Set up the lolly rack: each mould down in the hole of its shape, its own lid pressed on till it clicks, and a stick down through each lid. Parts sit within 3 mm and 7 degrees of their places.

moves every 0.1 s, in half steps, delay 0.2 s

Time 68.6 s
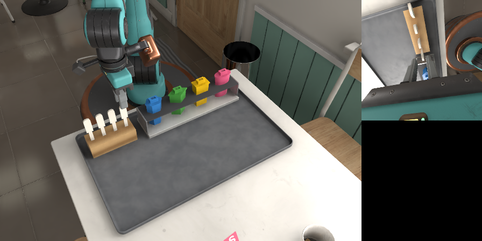C547 R455659413500600500451500587023

R501520501
R500510503
hold
hold
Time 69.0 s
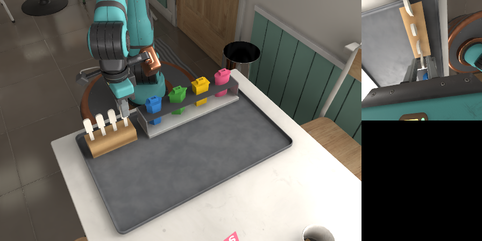C547 R455665413500600500451500587023

hold
R501498501499500499477
hold
hold
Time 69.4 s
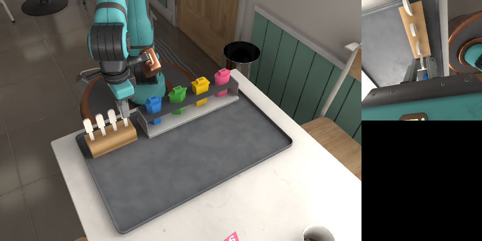C547 R455666413500600500451500587019

hold
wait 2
R500476503
R500450503
R500410503
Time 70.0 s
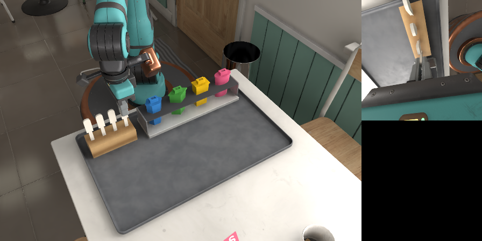C547 R455665413500600500451500587004

R504384504
R526376517
R555386534
R585410550
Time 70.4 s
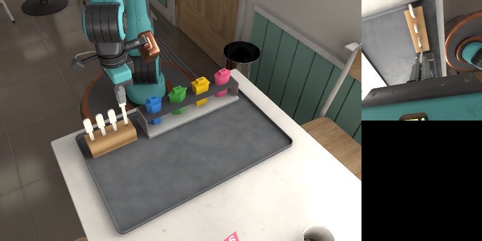C547 R455650413500600500451501587004

R603432561
R614450567
R619464570501500499500
R622474570
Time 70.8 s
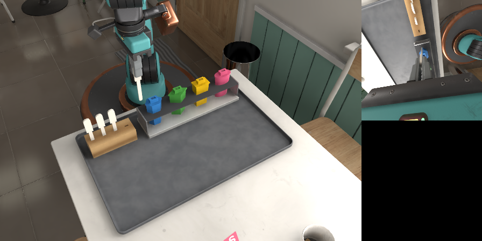C547 R472634423499600499451500587004

R622480570
R624486572
R624490572
R624496572
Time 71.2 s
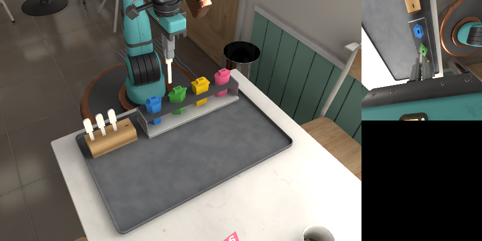C547 R493630435499600500451500587004

R624500572
R624508572
R618514569
R596524556
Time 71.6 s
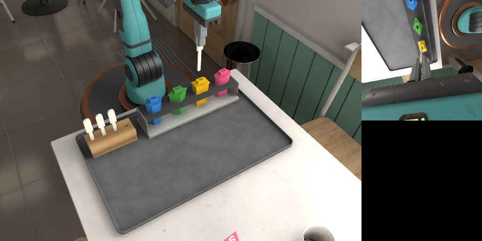C547 R515630447499600499451500587004

R569528541
R537522523
R515512511
hold
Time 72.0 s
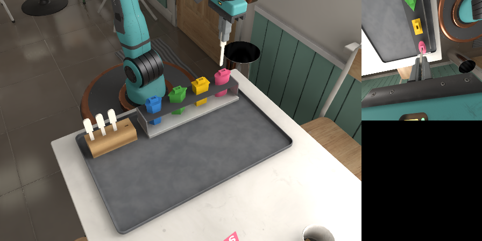C547 R529634455499600500451500587004

hold
hold
R500512500
R500528500
R501556501
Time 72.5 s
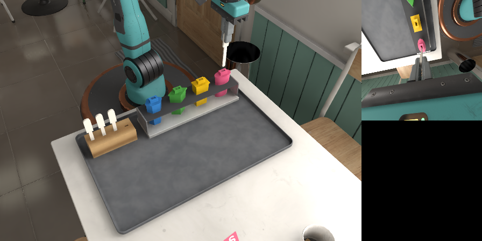C547 R529635455500600500451500587004

R500578503
R499592501
R499592501
R499570501
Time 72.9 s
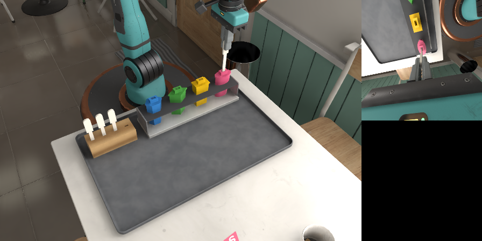C547 R529645455500600500451500587004

R499544501
R499518501
R499506501
hold
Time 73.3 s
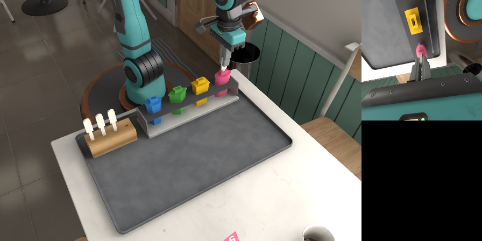C547 R529656455500600500451500587004

hold
R499498501500500500518
hold
hold
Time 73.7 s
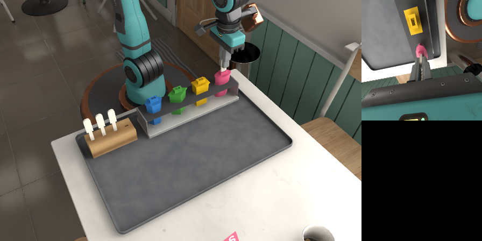C547 R529657455500600500451500587008

hold
hold
hold
R497498500
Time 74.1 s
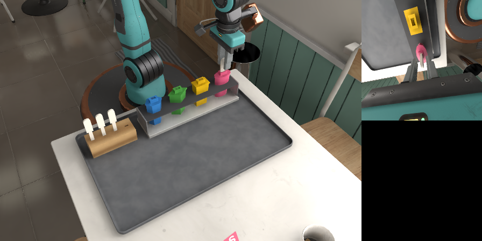C547 R529657455500600500451500587022

R482496492
R460494479
R427492461
R401490446
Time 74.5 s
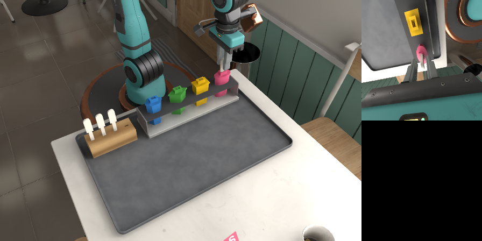C547 R527657454500600500451500587022

R386488439
R380488435
R379488434
R378488432
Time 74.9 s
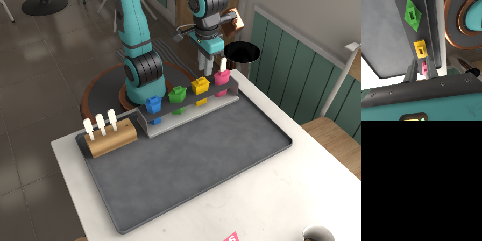C547 R512656445501600501451500587022

R378488432
R379488434
R379490434
R377490435
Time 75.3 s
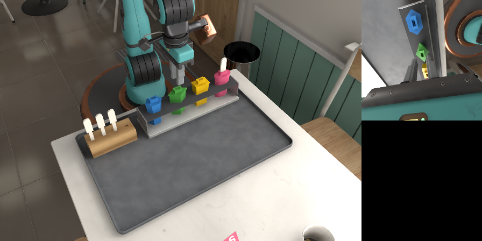C547 R491654433501600501451500587022

R376490434
R376490434
R379492434
R383496436
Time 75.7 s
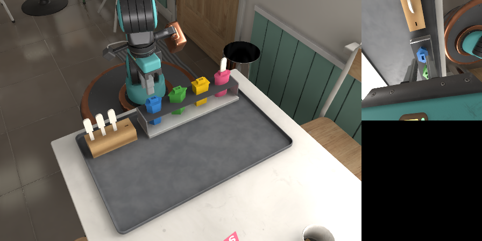C547 R470653422501600500451500587022

R401500446
R424502460
R457502479
hold
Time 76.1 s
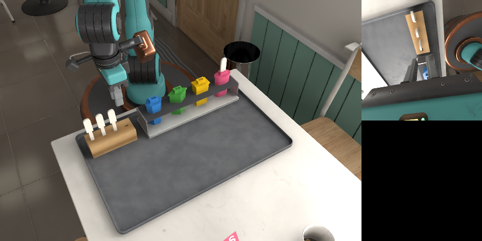C547 R451652411501600500451500587022

R496498498
hold
hold
hold
hold
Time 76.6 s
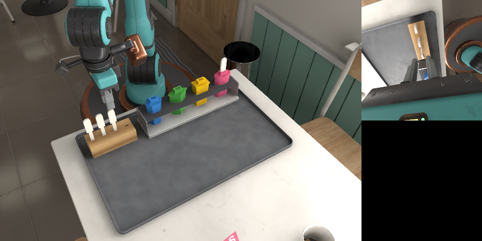C547 R447653409500600500451500587022

hold
R503496503
hold
hold
R500498503
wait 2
R500522503
R500546503
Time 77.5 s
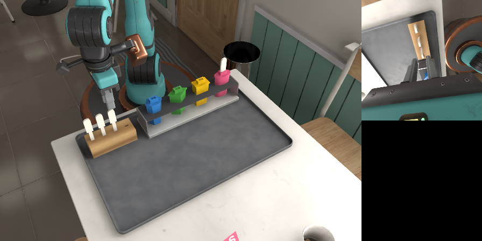C547 R447653409500600500451500587022

R500560503
R501554504
R501540504
R501528501
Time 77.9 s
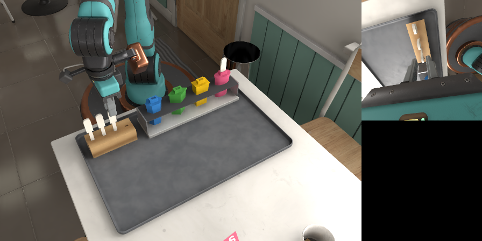C547 R447661409500600500451500587022

R501514501
R501506501
hold
hold
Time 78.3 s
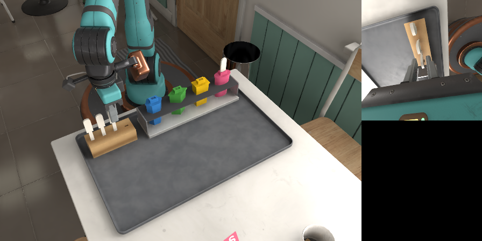C547 R448665409500600500451500587022

R499498501499500499478
hold
hold
hold
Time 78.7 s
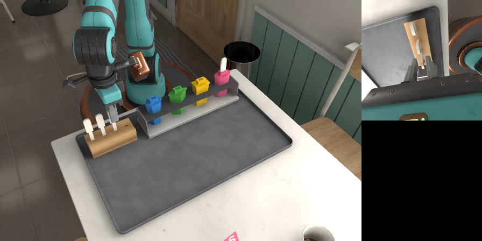C547 R448665409500600500451500587010

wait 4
R500476503
R500450503
R500412503
R505386506
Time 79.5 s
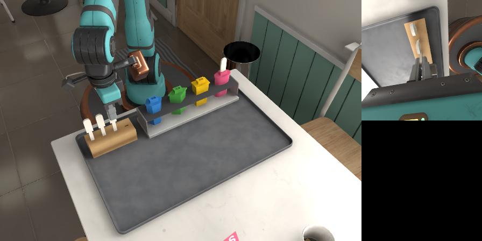C547 R447664409501600500451501587004

R531382520
R563394537
R591420553
R607438562
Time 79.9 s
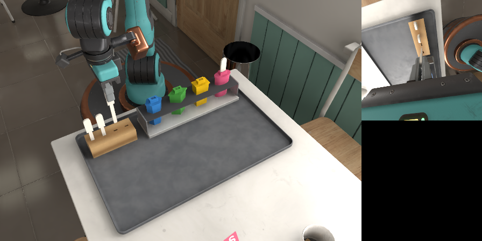C547 R452644411500600500451501587004

R614456567
R619464570
R619472570
R621478572501498499500
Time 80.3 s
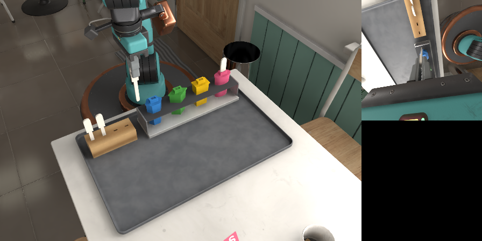C547 R471635422500600499451501587004

R622484570
R622488570
R622496570
R618504569
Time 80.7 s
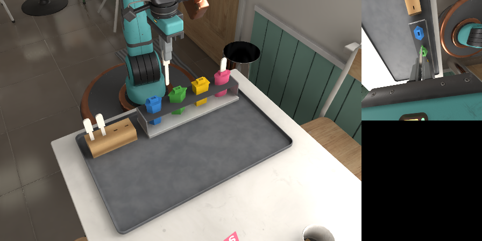C547 R492631434499600499450500587004

R596516556
R567522542
R536518522
R515510511
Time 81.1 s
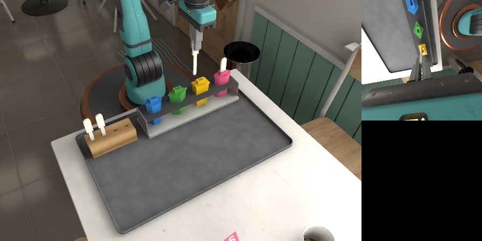C547 R508632444499600499450500587004

hold
hold
hold
hold
hold
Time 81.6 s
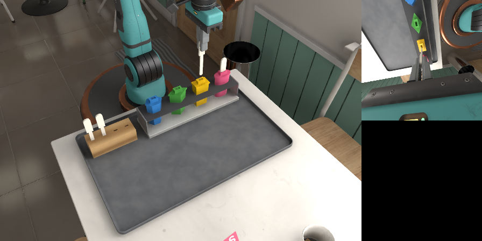C547 R511635445500600500450500587004

R497500500
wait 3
R499510501
R499528501
R499556501
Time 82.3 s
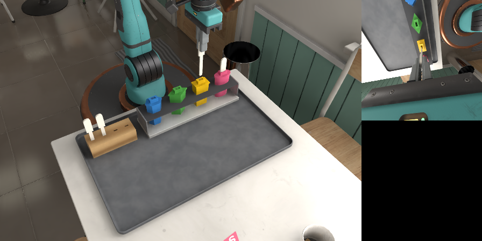C547 R511635445500600500450500587004

R500578503
R500592503
R500592503
R499570501
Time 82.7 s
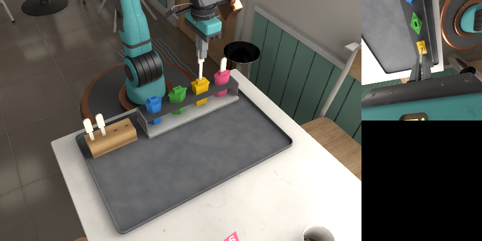C547 R511643445500600500450500587004

R499544501
R499518501
hold
hold
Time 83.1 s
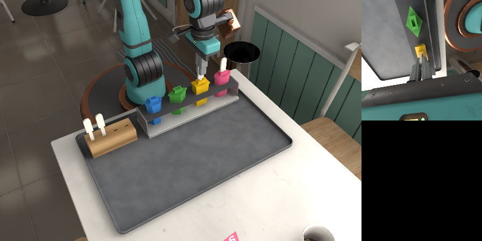C547 R511657445500600500450500587004

hold
R499498501500500500518
hold
hold
hold
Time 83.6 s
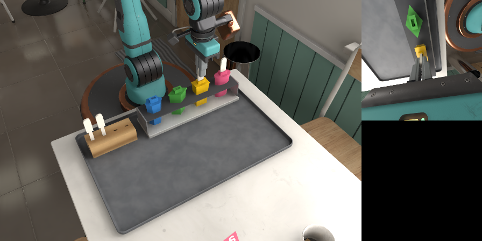C547 R511657445500600500450500587004

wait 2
R482496492
R460494479
R427490461
R401488446
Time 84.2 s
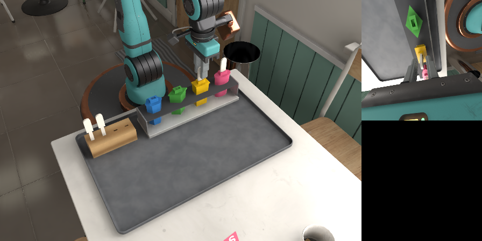C547 R510657444500600500450500587022

R384488437
R379488434
R379488434
R379486434
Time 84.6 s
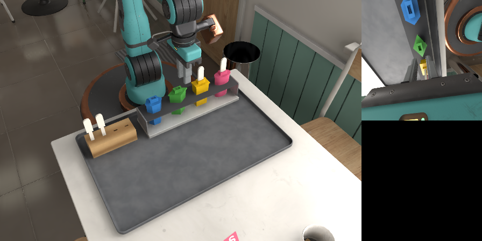C547 R493656435501600500450500587022

R379486434
R379488434
R379488434
R379490434
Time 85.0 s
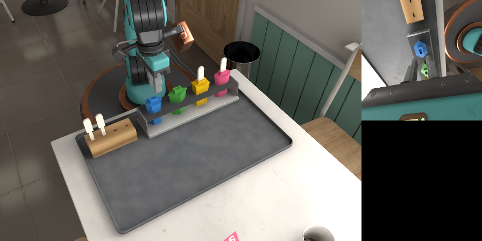C547 R473654423501600500450500587022

R378492432
R380494435
R401498446
R427502461
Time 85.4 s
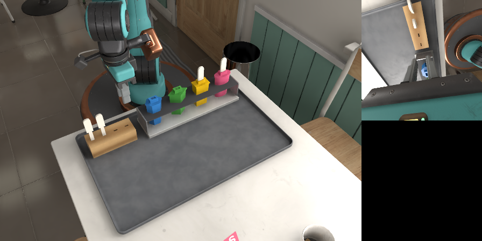C547 R455653413501600500450500587022

R459502478
R481500490
hold
hold
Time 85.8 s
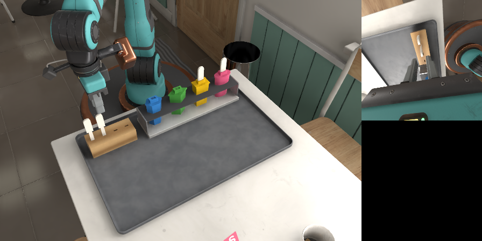C547 R440653405501600500450500587022

hold
hold
hold
R503496503
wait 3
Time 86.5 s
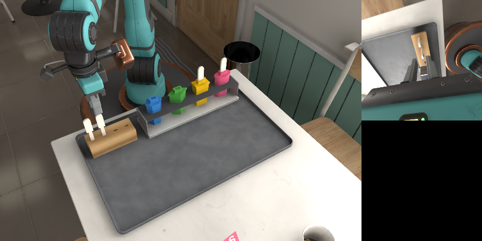C547 R440653405500600500450500587022

R501522504
R503544503500502500500
R503558503
R501554501
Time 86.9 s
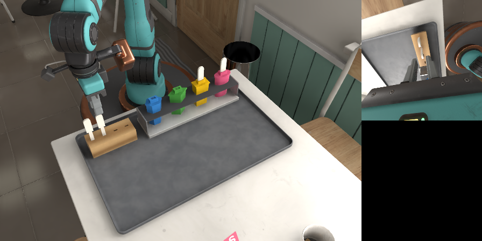C547 R440655405500600500450500587022

R500540503
R500528503
R500514503
R500506503
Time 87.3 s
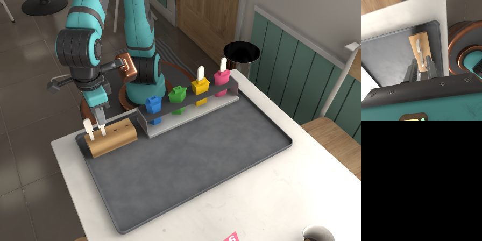C547 R440664405500600500451500587022

hold
hold
R501498501500500500478
hold
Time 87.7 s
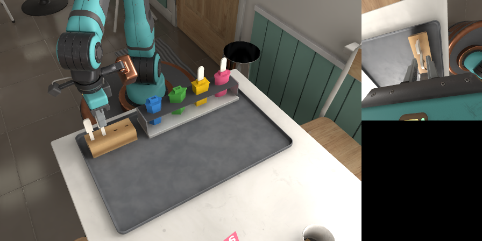C547 R440665405500600500451500587022

hold
hold
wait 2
R500476503
R500452503
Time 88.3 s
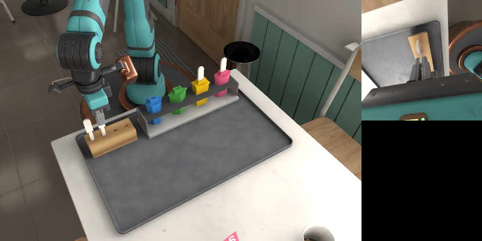C547 R440665405500600500451500587004

R501414504
R507390507
R537392523
R571412544
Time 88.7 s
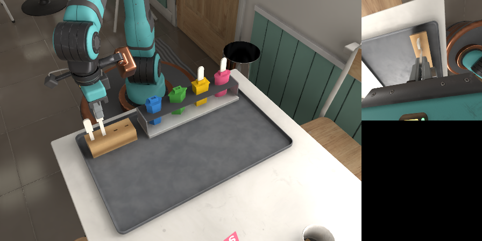C547 R440657405500600500451500587004

R599436559
R610448565
R613456566
R614460567
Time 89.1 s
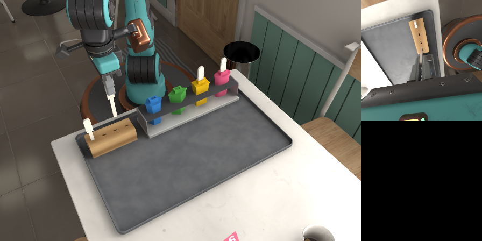C547 R452642412499600500451500587004

R617464567
R618468569500498497500
R618476569
R614484567
